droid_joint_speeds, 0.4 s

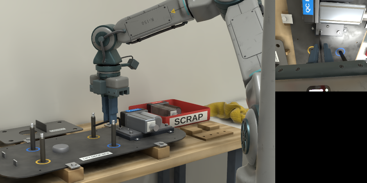R joints 32 46 65 94 134 -70 117, 588 80 886, 1 -2 -100, -96 -27 0, 13. Torso joints 408. Camera -496 608 1192, 85 -49 -19, -49 -87 0

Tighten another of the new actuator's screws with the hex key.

[0.04, -0.01, -0.05, -0.04, -0.05, -0.03, -0.09, 0.88, 0.000]
